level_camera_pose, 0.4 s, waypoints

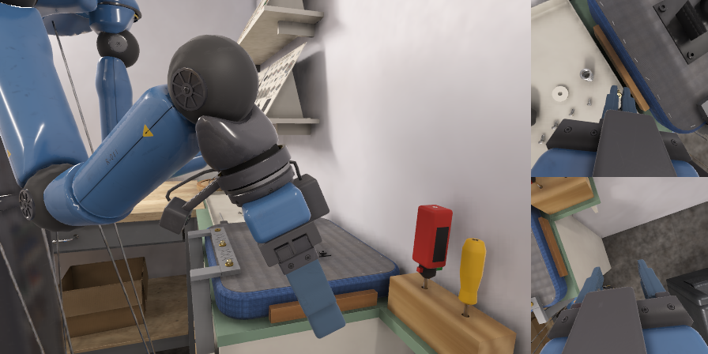R 50 168 275, 42 91 6, 13 0 -99, 64. L -56 286 1004, 50 83 -26, -43 -2 -90, 10. Base. Camera 368, 0 17 98, 100 -1 0
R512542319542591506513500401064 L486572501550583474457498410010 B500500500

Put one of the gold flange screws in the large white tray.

L490580508554579470451500413000
